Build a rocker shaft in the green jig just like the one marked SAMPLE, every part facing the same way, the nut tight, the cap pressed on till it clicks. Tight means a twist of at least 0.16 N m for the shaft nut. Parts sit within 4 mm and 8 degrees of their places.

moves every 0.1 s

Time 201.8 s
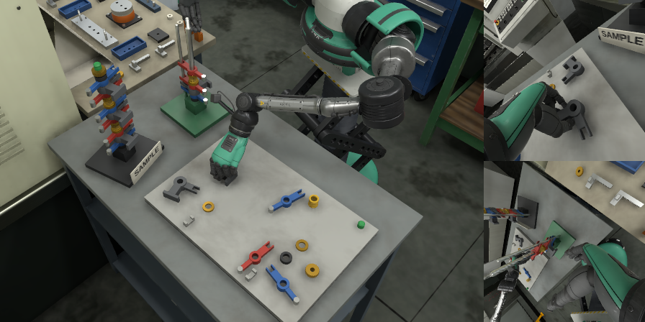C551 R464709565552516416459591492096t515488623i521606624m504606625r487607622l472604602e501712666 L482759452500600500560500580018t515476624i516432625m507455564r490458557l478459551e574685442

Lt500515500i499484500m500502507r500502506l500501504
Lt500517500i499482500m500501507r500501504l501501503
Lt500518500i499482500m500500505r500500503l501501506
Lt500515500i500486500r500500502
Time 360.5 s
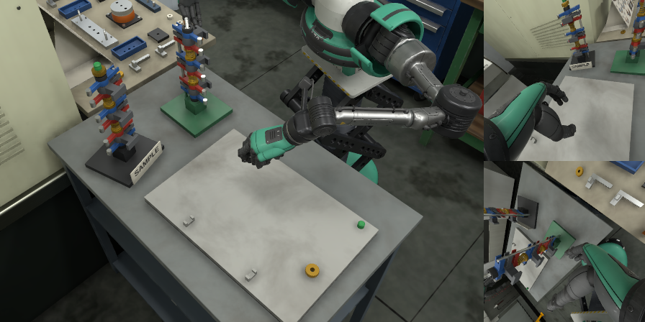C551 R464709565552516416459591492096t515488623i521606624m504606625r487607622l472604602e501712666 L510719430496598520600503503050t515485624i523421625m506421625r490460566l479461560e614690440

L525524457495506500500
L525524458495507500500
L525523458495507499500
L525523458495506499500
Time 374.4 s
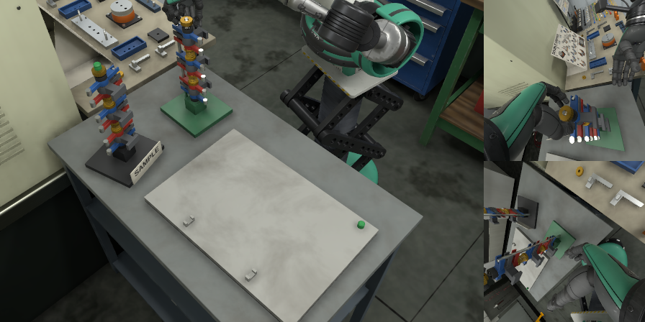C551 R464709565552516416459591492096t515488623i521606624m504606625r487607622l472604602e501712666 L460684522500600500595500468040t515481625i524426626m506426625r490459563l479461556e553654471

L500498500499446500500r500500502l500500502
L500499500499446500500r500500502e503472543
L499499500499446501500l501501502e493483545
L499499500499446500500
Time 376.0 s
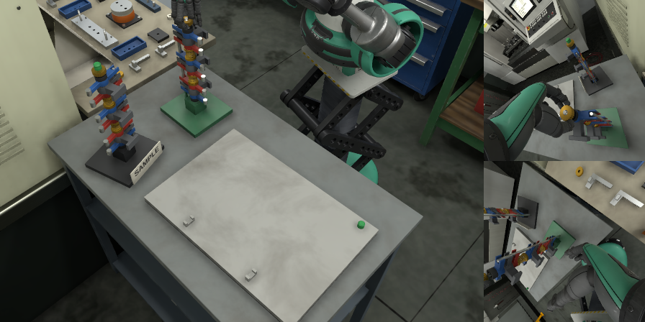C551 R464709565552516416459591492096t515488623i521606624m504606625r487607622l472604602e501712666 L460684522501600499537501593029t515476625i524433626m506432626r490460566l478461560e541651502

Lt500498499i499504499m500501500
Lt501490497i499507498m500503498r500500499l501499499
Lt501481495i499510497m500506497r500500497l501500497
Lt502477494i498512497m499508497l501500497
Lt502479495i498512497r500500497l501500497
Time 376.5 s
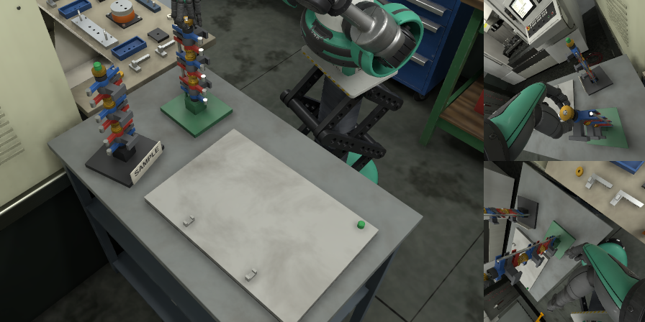C551 R464709565552516416459591492096t515488623i521606624m504606625r487607622l472604602e501712666 L460684522501600499537501593026t515475624i524434626m506433625r490460564l479461557e541651502

Lr500500497l501500497
Lm500509497r500500497
Lr500500497l500500498
L501500502
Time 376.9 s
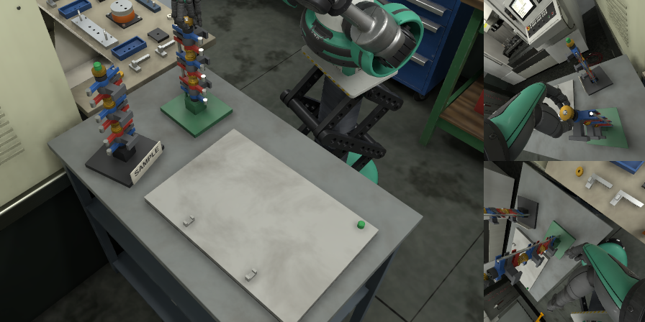C551 R464709565552516416459591492096t515488623i521606624m504606625r487607622l472604602e501712666 L460684522501600499537501593026t515474624i524434626m506433625r490460560l479461554e541651502

L502501503500513499500r500499497l500499498e499507479
L503501503501534499500
L503501500501549500500
L503501500501554500500i498513496r500499499l500499499
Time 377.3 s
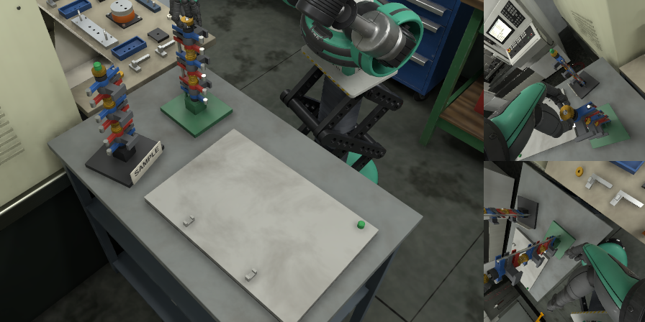C551 R464709565552516416459591492096t515488623i521606624m504606625r487607622l472604602e501712666 L460684523501600499570500571026t516474624i524434626m506433625r490460558l479460552e544652488

L503501500501554500500
L503501500501554500500
L502501499501554500500t501481494r499499499l500499499
L502501498501554500500e500529473
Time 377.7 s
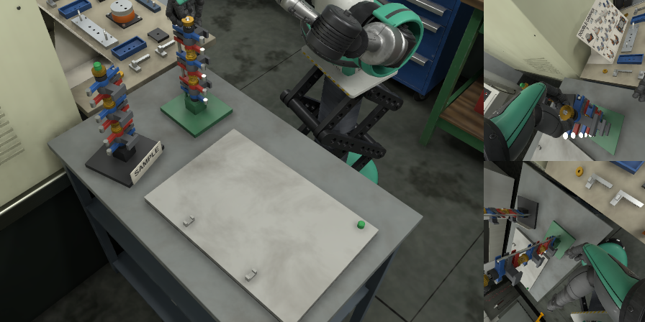C551 R464709565552516416459591492096t515488623i521606624m504606625r487607622l472604602e501712666 L461684522500600499600500503026t515474624i524434626m506433625r490459557l478459551e547661470

L501501498501554500500
L500501498501555500500r500498499
L499501498501555500500e483521507
L499501498501554500500
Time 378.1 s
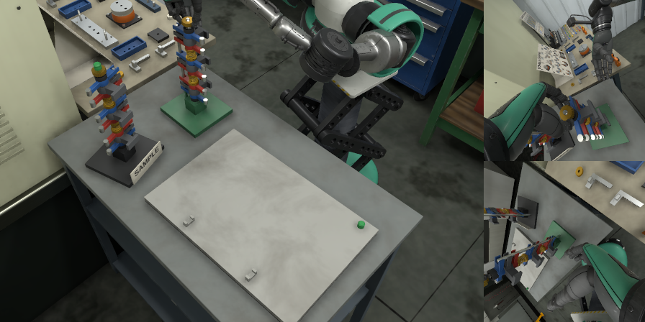C551 R464709565552516416459591492096t515488623i521606624m504606625r487607622l472604602e501712666 L461684521500600499573500431026t515474624i524434626m506433625r490457556l478458551e543672468

L499500499501549500500
L498500499501542500500
L498501499500538500500e481491546
L500500500500527500500
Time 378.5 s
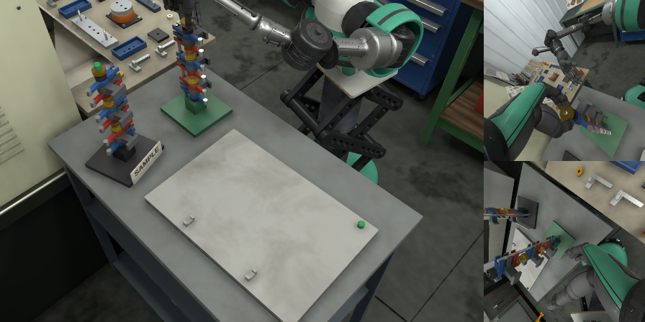C551 R464709565552516416459591492096t515488623i521606624m504606625r487607622l472604602e501712666 L460684521499600501524501403026t516474624i524434626m506433625r490457556l478458551e534673482

L500500500499513500500
hold
Lt500480494m500508497
hold
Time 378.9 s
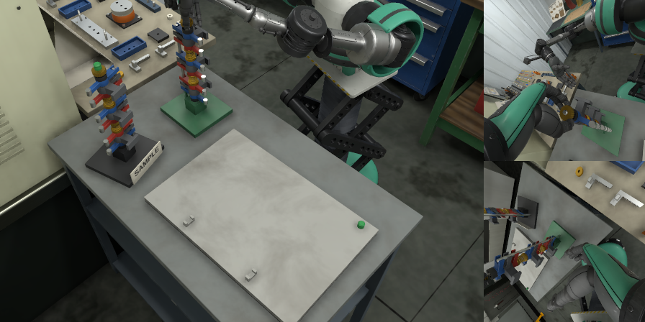C551 R464709565552516416459591492096t515488623i521606624m504606625r487607622l472604602e501712666 L460684521500600501506501400026t515474624i524434626m506433625r490457556l478458551e532671489

hold
L500500503t500486497i499509498m500506498
L500499505500497500500t500496499i500503499m500502499e503498495
L500500504500485500500t500501500i500499500m500499500e512496474
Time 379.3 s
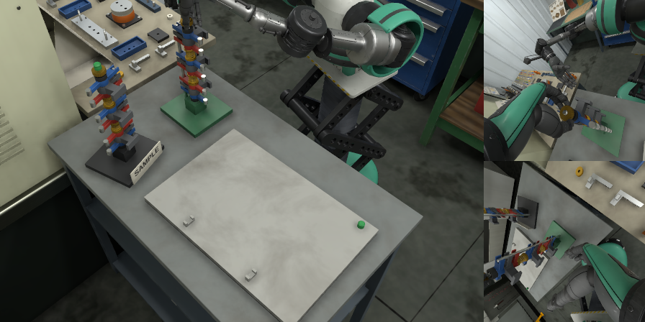C551 R464709565552516416459591492096t515488623i521606624m504606625r487607622l472604602e501712666 L460684522500600500507500400026t515475624i524434626m506433625r490457556l478458551e532671488

L500500501500471500500t501501500i500498500e522497457
L501500500500462500500t501501500i500497500m500498500
L501500500500454501500t501501500i500497500m500497500
L500499500500449501500t500505500i500493500m500494500r500501502l500501501
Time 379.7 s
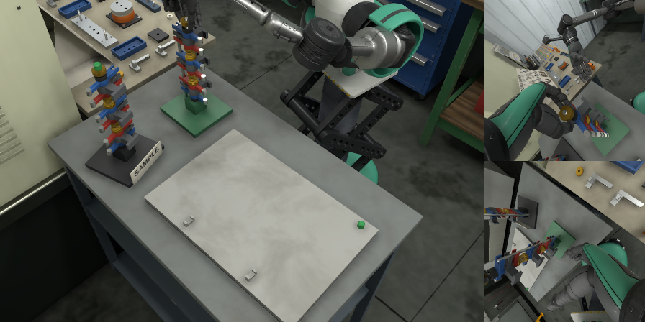C551 R464709564552516416459591492096t515488623i521606624m504606625r487607622l472604602e501712666 L460684522500600499556499417032t515478624i524431626m506431625r490457556l478458551e542668472

L500498501501447501500t500504500r500502503l500502504
L500498501500447501500t500502500r500502507l501503504
L500499500500446501500r500500505l501501505e518465512
L500499500500446500500r500501503
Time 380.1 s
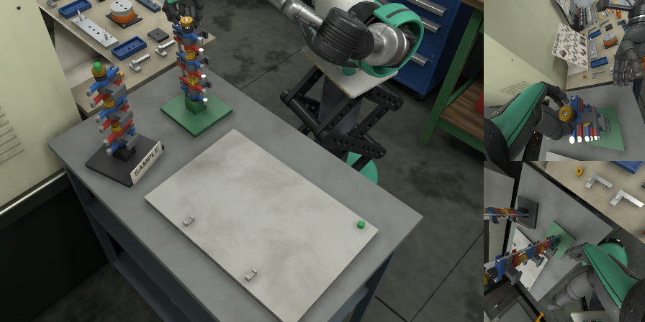C551 R464709565552516416459591492096t515488623i521606624m504606625r487607622l472604602e501712666 L460684522500600499598500479040t515481624i524425626m506426625r490459562l479461555e551657470

L500499500500446500500r500500502l500500503
L500499500499446500500r500500502e497474542
L500498500499446500500r500500502l500500502
L500498500499446500500r500500502e481495549
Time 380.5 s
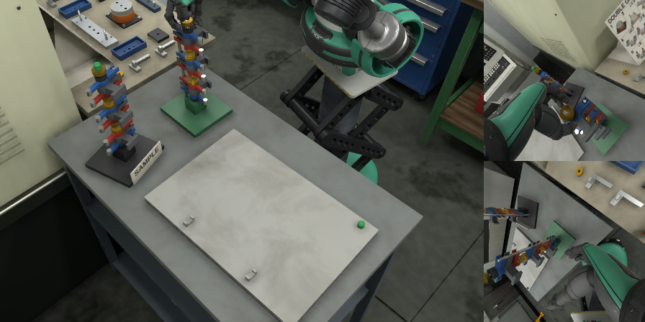C551 R464709565552516416459591492096t515488623i521606624m504606625r487607622l472604602e501712666 L460684522500600500585500553040t515481624i524425626m506426625r490459564l478461558e550647486

L500499501499446500500e469514545
L500500500499453499500r500501501e466525538
L501501500499472499500
L501501500
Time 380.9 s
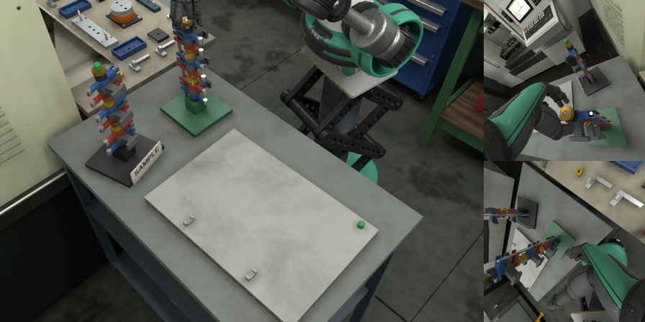C551 R464709565552516416459591492096t515488623i521606624m504606625r487607622l472604602e501712666 L459684522500600500538500593040t515481624i524425626m506426625r490460566l478461559e540653500

L502500500500498499500
hold
hold
hold
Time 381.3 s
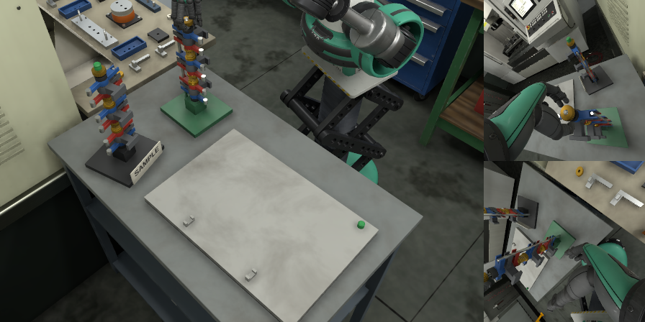C551 R464709565552516416459591492096t515488623i521606624m504606625r487607622l472604602e501712666 L460684522501600500536500593040t515481624i524425626m506426625r490460566l478461559e539653501

hold
L500500501
hold
L500500500
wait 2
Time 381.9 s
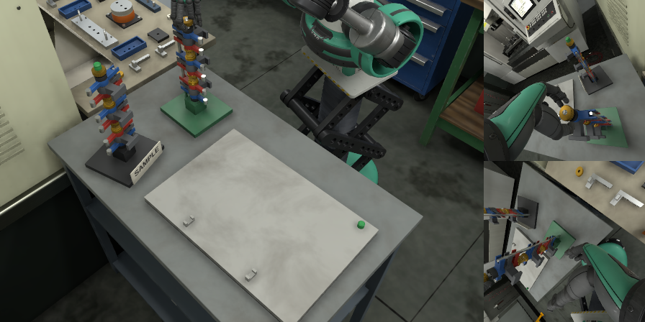C551 R464709565552516416459591492096t515488623i521606624m504606625r487607622l472604602e501712666 L460684522501600500536500593040t515481624i524425626m506426625r490460566l478461559e539654501

Lt500499500i499503499m500501500
Lt500495500i499507499m500504500
Li500506500
Lt500495500i500504500m500504500
Lt500496500i500504500m500504500
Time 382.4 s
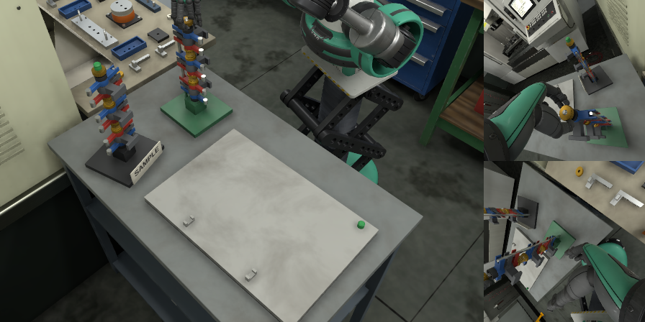C551 R464709565552516416459591492096t515488623i521606624m504606625r487607622l472604602e501712666 L460684522501600500536500593031t515476624i524431625m506430625r490460566l478461559e539654501

Lt500496500i500505500m500504500
Lt500501500i500499500m500505500
Lt501494498i500502499m500501499
Lt501486496i499505498m500504498r500500497l501500498
L500500501t502481495i499508498m500506497
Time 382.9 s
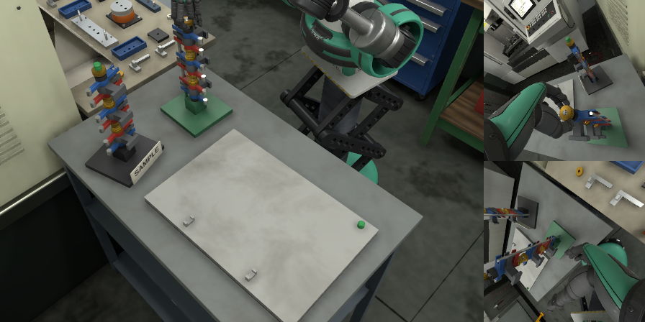C551 R464709565552516416459591492096t515488623i521606624m504606625r487607622l472604602e501712666 L460684522501600500536500593027t515475624i524432625m506432625r490460565l479461559e539654501

L501500502500501500500t501483496i499508498r500500497l501500497
L502500503500515500500i499509498m500508498r500500497
L503500503500536500500t501483496r500500497l501500498
L503500501501550500500r500500497l500500498
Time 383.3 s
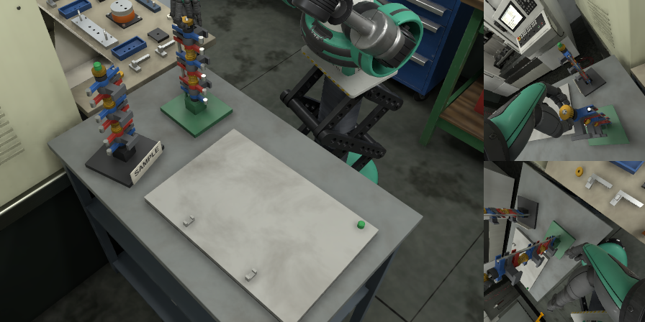C551 R464709565552516416459591492096t515488623i521606624m504606625r487607622l472604602e501712666 L460684523501600499557500582026t515473624i524432625m506432625r490460561l479461556e542652494

L503500499501554500500t501483495i498510498m500509497r500500497l500500498
L502501498501554500500i498511497l500500498e515514450
L501501499501553500500t501482495r500499498l500499498
L501501499501553500500r500499498
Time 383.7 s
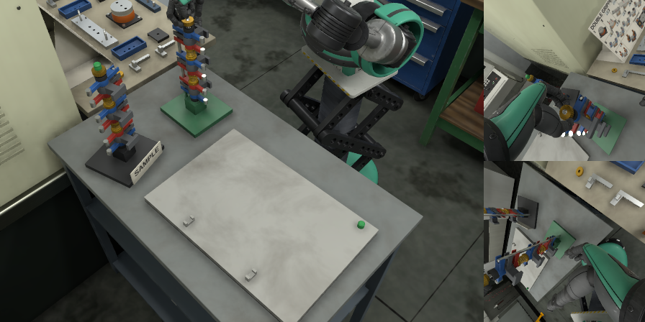C551 R464709565552516416459591492096t515488623i521606624m504606625r487607622l472604602e501712666 L461684523500600498598500519026t515473624i524433625m506432625r490460558l479460553e548658474

L500501498501554500500
L500500497501554500500r499499499l500499499e494529484
L499500497501553500500
L499501498501553500500
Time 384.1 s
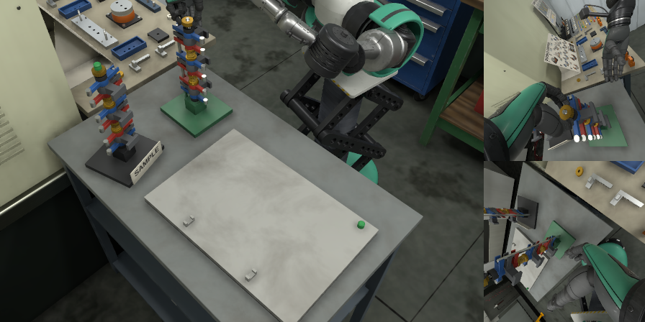C551 R464709565552516416459591492096t515488623i521606624m504606625r487607622l472604602e501712666 L461684522499600499584500445026t515473624i524433625m506432625r490459557l478459552e545669466

L498501499501554499500r500499499l500499499
L498500499501549499500
L498501500501542500500
L499501500500537500500e482490545
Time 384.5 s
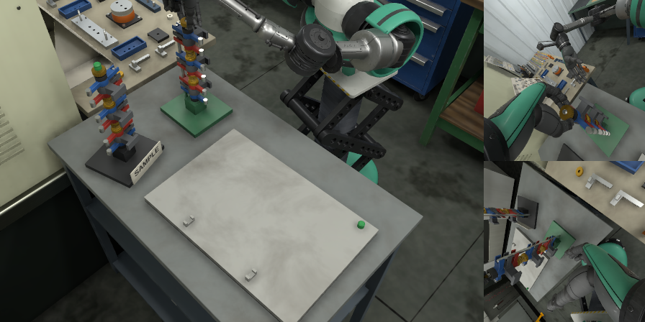C551 R464709565552516416459591492096t515488623i521606624m504606625r487607622l472604602e501712666 L460684521499600501529501404026t515473624i524433625m506432625r490458556l478458551e535675478

L500500500500526500500
hold
hold
hold
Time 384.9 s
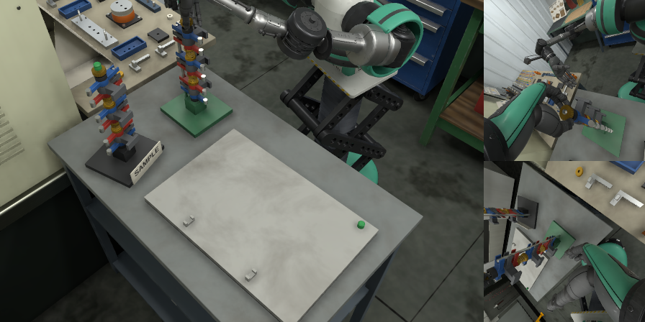C551 R464709565552516416459591492096t515488623i521606624m504606625r487607622l472604602e501712666 L460684521499600501507501400026t515473624i524433625m506432625r490458556l478458551e532672488

hold
hold
L500500503t500487497i499507499m500506498r500499500
L499500505500498500500t500496499i500502499m500502499r500499500e503496498
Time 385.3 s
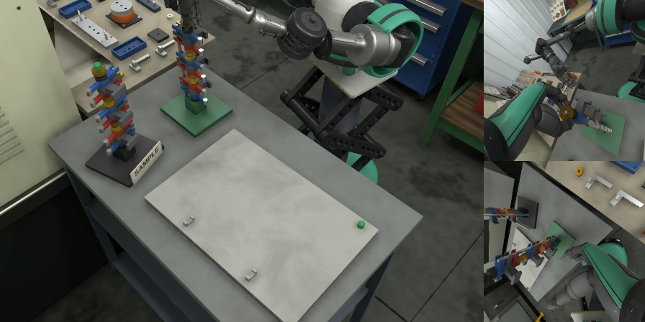C551 R464709565552516416459591492096t515488623i521606624m504606625r487607622l472604602e501712666 L460684522499600501507501400026t515473624i524433625m506432625r490458556l478458551e532672488

L499500504500485500500t500501500i500499500m500499500r500501500e511495477
L500500501500471500500t500501500i500498500m500498500r500501500
L501500500500462500500t500501500i500497500m500497500
L500500500500455500500i500497500m500497500
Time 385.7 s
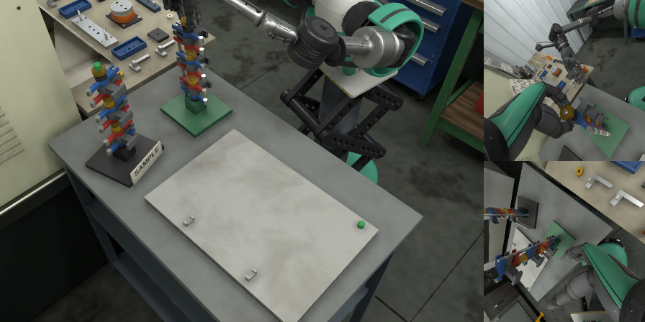C551 R464709565552516416459591492096t515488623i521606624m504606625r487607622l472604602e501712666 L460684522500600499541500409031t515476624i524430625m506430625r490458556l478458551e538670475

L500499501500449500500t501505500i500495500m500495500r500500502l500501501
L500499501500447501500t500504500l500502504
L500498501500446501500r500501506l501503504e523469498
L500499500500446501500r500501504l501501505
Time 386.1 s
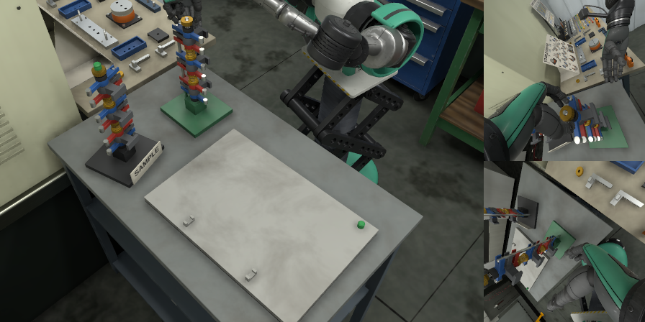C551 R464709565552516416459591492096t515488623i521606624m504606625r487607622l472604602e501712666 L459684523500600499592500461040t515480624i524426625m506426625r490459559l478460554e549662468

L500499500500446500500e512465523
L500499500500446500500r500500502l500500503
L500498500499446500500r500500502
L500499499499446500500r500500502l500500502e490482548
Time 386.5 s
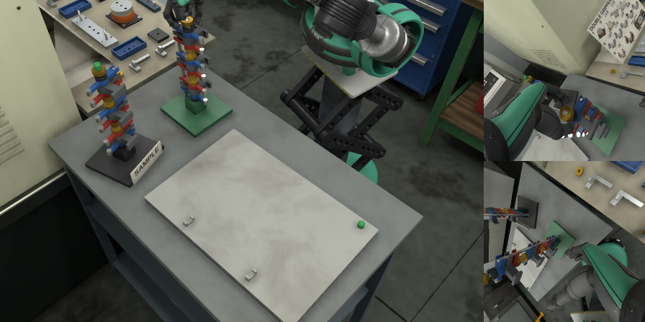C551 R464709565552516416459591492096t515488623i521606624m504606625r487607622l472604602e501712666 L460684522500600500593500536040t515481624i524426625m506426625r490460563l478461558e551649480

L500499500499446500500r500500502
L500498500499446500500r500500502l501500501e472510547
L500498501499453499500r500500502e468522540
L501501500499472499500
